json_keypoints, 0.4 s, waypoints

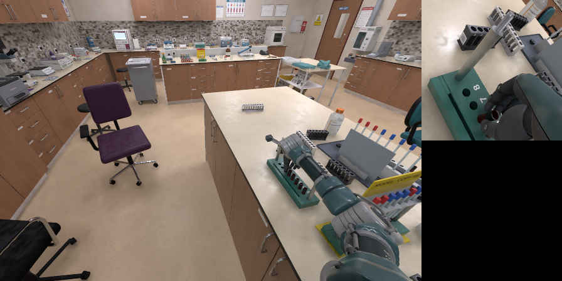R 476 -661 64, -1 2 -100, 25 -97 -2, 11, tips 15 36 125, 22 62 124, 4 62 122, -13 71 122, -27 73 109. Base. Head -29 35. Camera 130 -49 655, 71 -39 -58, -48 -88 0
{"arm": {"points": [477.5, -663.2, 183.8, 472.5, -646.1, 64.1, 480.2, -676.1, 63.5], "thumb": [15.3, 36.0, 124.5], "index": [21.8, 62.3, 123.9], "middle": [4.3, 61.6, 122.3], "ring": [-12.5, 71.1, 121.8], "little": [-27.5, 72.7, 109.2]}, "base": [0.0, 0.0, 0.000], "head": [-0.499, 0.619]}

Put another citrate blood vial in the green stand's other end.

{"arm": {"points": [450.0, -622.8, 261.0, 443.1, -598.1, 141.4, 455.1, -643.7, 140.6], "thumb": [15.3, 26.4, 124.6], "index": [21.3, 68.9, 124.9], "middle": [4.3, 67.8, 125.1], "ring": [-12.6, 70.0, 121.9], "little": [-27.5, 73.2, 109.2]}, "base": [-0.2, 0.1, 0.000], "head": [-0.497, 0.617]}
